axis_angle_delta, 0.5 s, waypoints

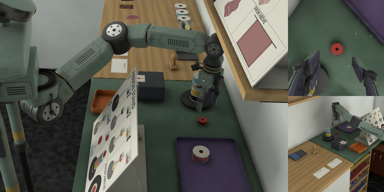R 822 -14 97, 0 0 -100, -85 -53 0, 62. Base. Camera 339 -1027 910, 19 79 -59, 98 -19 5

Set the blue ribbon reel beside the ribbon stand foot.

position: 1.3 8.2 7.3; rotation: 0.56 0.82 0.11 0.1; gripper: 7.6
base: 0.0 0.0 0.0
